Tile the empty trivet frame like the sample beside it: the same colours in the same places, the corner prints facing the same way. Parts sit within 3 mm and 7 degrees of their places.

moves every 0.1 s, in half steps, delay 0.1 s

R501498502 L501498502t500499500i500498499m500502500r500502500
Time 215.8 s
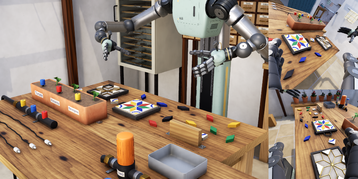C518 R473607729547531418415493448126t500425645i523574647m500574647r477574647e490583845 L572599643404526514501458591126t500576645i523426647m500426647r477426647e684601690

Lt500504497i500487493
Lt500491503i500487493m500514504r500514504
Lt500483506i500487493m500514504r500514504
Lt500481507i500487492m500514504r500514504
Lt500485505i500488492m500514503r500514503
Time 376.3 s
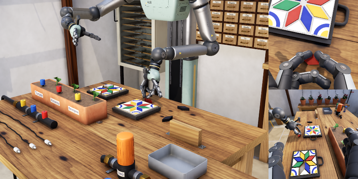C518 R432582719560531426424493435126t500425645i523574647m500574647r477574647e431558835 L514649670469587461422500562003t500511645i523397628m500490647r477522598e613600731

L503482501
L500486500
hold
L503498501
hold
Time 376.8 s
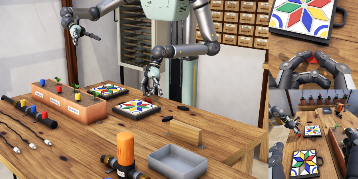C518 R432582719560531426424493435126t500425645i523574647m500574647r477574647e431558835 L514647670469587461422500562003t500511645i523397628m500490647r477522598e613600730

Lt500511500m500494499
Lt500512500
Lt500512500m500494499
Lt500511500m500492500
Lt500507500m500491501
Lm500491501
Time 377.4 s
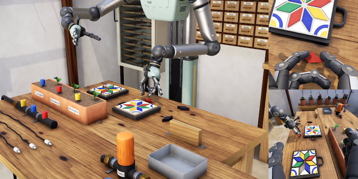C518 R432582719560531426424493435126t500425645i523574647m500574647r477574647e431558835 L514647670469587461422500562027t500526645i523397628m500481646r477522598e613600730

Lm500493501
hold
hold
Lm500499500
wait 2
Le506496486
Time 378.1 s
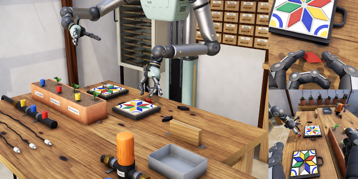C518 R432582719560531426424493435126t500425645i523574647m500574647r477574647e431558835 L514647670469587461422500562036t500528645i523397628m500474647r477522598e613600730

Le519492461
Le525488447
L504500498e522486446
Le519484452
Le515484454
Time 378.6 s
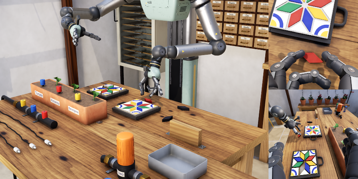C518 R432582718560531426424493435126t500425645i523574647m500574647r477574647e431558835 L514647669469587461422500562036t500528645i523397628m500474647r477522598e620596716

L503496501e511486461
L503486501501504502500e505496488
L501478502501510502500e499508530
L502478504501522502500e491518572
L504482503499532503500e480524598
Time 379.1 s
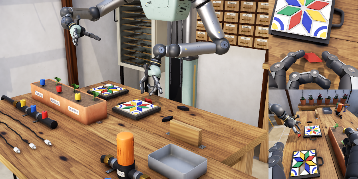C518 R432582718560531426424493435126t500425645i523574647m500574647r477574647e431558835 L514643669465586464427500569036t500528645i523397628m500474647r477522598e621595717

L505490502497536504500e466524596
L507494501499538503500e463518559
L506496499498538501500
L506500499499538503500
L506500499499538503500
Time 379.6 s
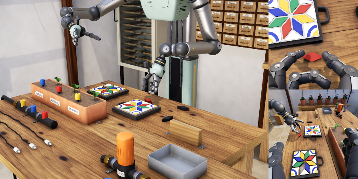C518 R432582719560531426424493435126t500425645i523574647m500574647r477574647e431558835 L515642670453585476455500589036t500528645i523397628m500474647r477522598e614599730

L507498501501538502500
L507498501501538502500
L506500499501538502500e509492437
L506500499501538502500e523480421
L506500499502538504500e534468409
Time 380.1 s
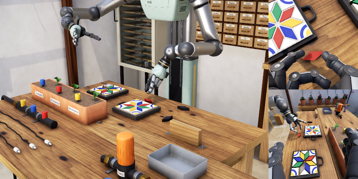C518 R432582719560531426424493435126t500425645i523574647m500574647r477574647e431558835 L516642670446584494490500599036t500528645i523397628m500474647r477522598e616597715

L507500496502538504500e535460406
L505500497501536502500e526456410
L504500500499536503500e519452414
L504502500502538504500e508458427
L505504497502538504500e497462432
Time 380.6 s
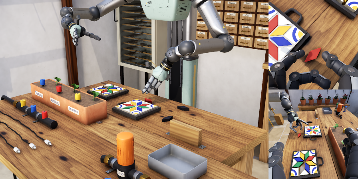C518 R433582718560532426424493435126t500425645i523574647m500574647r477574647e431558836 L517643670445582516529500596036t500528645i523397628m500474647r477522598e623585692

L504504498502538504500e489468438
L504508498502536504500e482472446
L504514500502532504500e479476455
L503520501501522502500e479488472
L503524501500512500500
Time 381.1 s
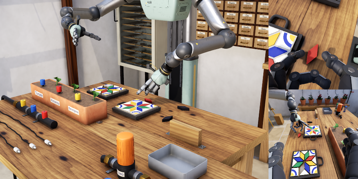C518 R433582718560532426424493435126t500425645i523574647m500574647r477574647e431558836 L518646670450581531553500585036t500528645i523397628m500474647r477522598e619578679

L502518504
hold
hold
hold
Lt500499500m500501500
hold
hold
Lt500499500
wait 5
L503510501
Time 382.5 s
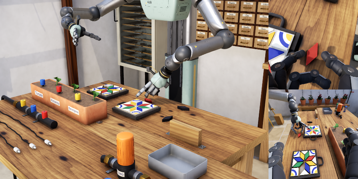C518 R433582718560532426424493435126t500425645i523574647m500574647r477574647e431558836 L518649670451581532555500584034t500526645i523397628m500475647r477522598e618579680

L503520501500502500500
L501522502
L500520500
L502516499
L503512501
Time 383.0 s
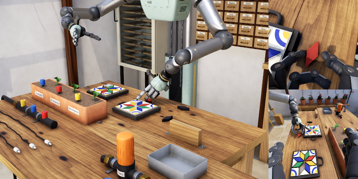C518 R433582718560532426424493435126t500425645i523574647m500574647r477574647e431558836 L518654670451581533555500583034t500526645i523397628m500475647r477522598e616581680

hold
L503502501
hold
hold
L501498502t500493500m500507500
hold
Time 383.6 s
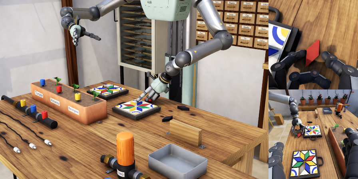C518 R433582718560532426424493435126t500425645i523574647m500574647r477574647e431558836 L518655670451581533556500583032t500526645i523397628m500476647r477522598e616581681

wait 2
Lt500495500m500505499
Lt500494499m500508498
Lt500492499m500510497
Lt500492498m500512496
Lt500491497m500513496
Lt500491496
hold
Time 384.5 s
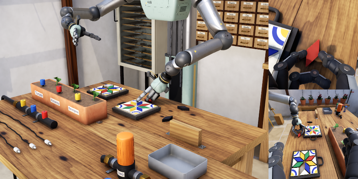C518 R433582718560532426424493435126t500425645i523574647m500574647r477574647e431558836 L518655670451581533556500583022t500520646i523397628m500480647r477522598e616581681

hold
L499480503
L495460507
L472450523500504500500
L447450542500506500500e468494476
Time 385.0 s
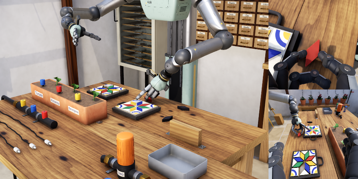C518 R433582718560532426424493435126t500425645i523574647m500574647r477574647e431558836 L517650671451581533556500583022t500519645i523397628m500479647r477522598e616580679

L428460557500506500500e451502478
L423478561500506500500e440510483
L419488566501508502500e428514487
L418490564500508500500e422518497
L419494566500508500500
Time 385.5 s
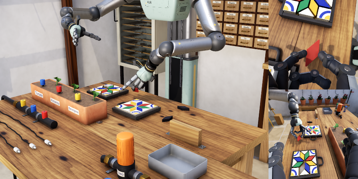C518 R432582718560531426424493435126t500425645i523574647m500574647r477574647e431558836 L494643689454581536562500579022t500519645i523397628m500479647r477522598e599583675

L419496566500508500500
L419496566500508500500
L421496565498508501500
L419500566499506503500
L420502563501506502500
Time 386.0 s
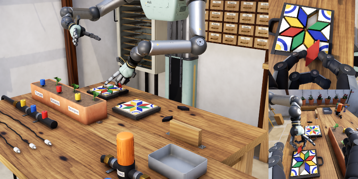C518 R432582719560531426424493435126t500425645i523574647m500574647r477574647e431558836 L473642705456581539567500574022t500519645i523397628m500479647r477522598e576587681

L425504560500506500500
L433506554500506500500
L455512539
L479516520498502501500
L496512506
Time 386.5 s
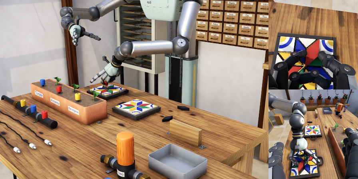C518 R432582719560531426424493435126t500425645i523574647m500574647r477574647e431558836 L455645719459581542570499571022t500519645i523397628m500479647r477522598e559588687

hold
hold
hold
L504502498
L506506495500498500500
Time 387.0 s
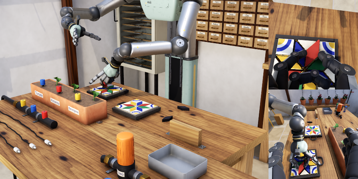C518 R432582719560531426424493435126t500425645i523574647m500574647r477574647e431558836 L455646719459581541571500571022t500519645i523397628m500479647r477522598e560588687

L506506495
L505506497
hold
L503502501
hold
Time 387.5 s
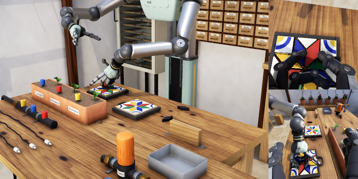C518 R432582719560531426424493435126t500425645i523574647m500574647r477574647e431558836 L456648718458581541570500571022t500519645i523397628m500479647r477522598e560588688

hold
hold
Lt500513500m500492500
Lt500512499
Lt500512499
hold
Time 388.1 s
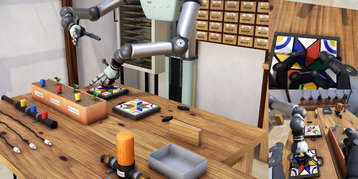C518 R432582719560531426424493435126t500425645i523574647m500574647r477574647e431558836 L455648718458581541570500571036t500528645i523397628m500474647r477522598e560588688

Lt500500501m500500499
Lt500497501
Lm500502500
Lm500501500
hold
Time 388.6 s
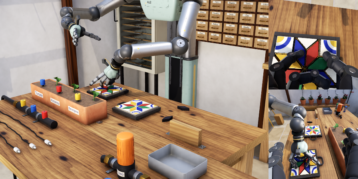C518 R432582719560531426424493435126t500425645i523574647m500574647r477574647e431558836 L455648718458581541570500571037t500528645i523397628m500474647r477522598e560588688

hold
L504482498
L506462495
L517446480501498502500
L534440465503496501500
L551452445504494503500e549476446
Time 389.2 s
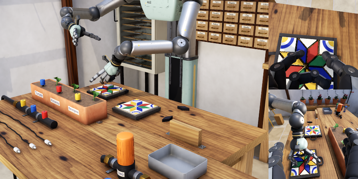C518 R432582719560531426424493435126t500425645i523574647m500574647r477574647e431558836 L458639716457581541569500572037t500528645i523397628m500474647r477522598e564587684

L562470433504494503500e565474442
L566482426504494503500e569482458
L564486427504494503500e572476461
L567488428502494504500e575466458
L565488429502494504500e570470467
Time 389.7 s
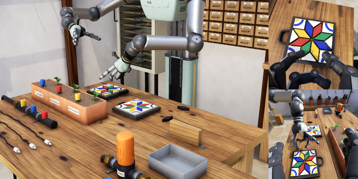C518 R432582718560531426424493435126t500425645i523574647m500574647r477574647e431558836 L474633697453579540565500576037t500528645i523397628m500474647r477522598e584579671

L561490431504494503500e565476478
L556492438504494503500
L542494454501496502500
L528496472501498502500
L512498489
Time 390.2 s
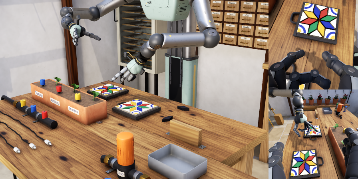C518 R433582718560532426424493435126t500425645i523574647m500574647r477574647e431558836 L488631681449577539561500579037t500528645i523397628m500474647r477522598e598574667

hold
L501498502
hold
hold
hold
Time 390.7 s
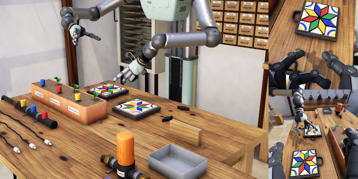C518 R432582718560531426424493435126t500425645i523574647m500574647r477574647e431558836 L489631680449576539561500580037t500528645i523397628m500474647r477522598e598574667

hold
hold
hold
hold
hold
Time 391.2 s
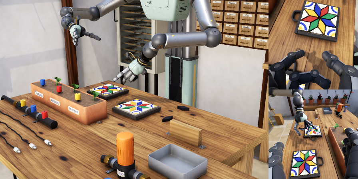C518 R433582718560531426424493435126t500425645i523574647m500574647r477574647e431558836 L489631680449576539561500580037t500528645i523397628m500474647r477522598e598574667

done
